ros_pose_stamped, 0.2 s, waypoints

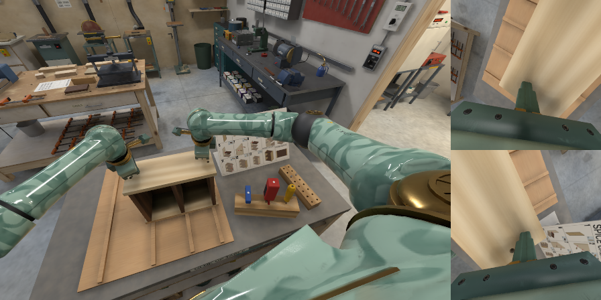R 533 -199 1136, 33 -8 -94, 83 -45 32, 0. L 581 46 1137, 32 -8 -94, -95 -4 -32, 0. Base. Head -30 45. Camera 81 -40 1627, 61 -35 -71, -50 -87 0
right_pose: {position: {x: 0.5326, y: -0.1994, z: 1.1360}, orientation: {x: 0.842, y: 0.511, z: 0.121, w: 0.119}}
right_gripper: {position: 0.0000}
left_pose: {position: {x: 0.5806, y: 0.0459, z: 1.1365}, orientation: {x: -0.707, y: 0.688, z: -0.143, w: 0.085}}
left_gripper: {position: 0.0000}
base: {forward: 0.0000, left: 0.0000, turn_left: 0.000}
head: {pan: -0.525, tilt: 0.786}

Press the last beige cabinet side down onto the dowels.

right_pose: {position: {x: 0.5251, y: -0.2129, z: 1.1609}, orientation: {x: 0.843, y: 0.511, z: 0.122, w: 0.118}}
left_pose: {position: {x: 0.5678, y: 0.0635, z: 1.1539}, orientation: {x: -0.704, y: 0.690, z: -0.144, w: 0.081}}
base: {forward: -0.0001, left: -0.0007, turn_left: 0.000}
head: {pan: -0.522, tilt: 0.785}
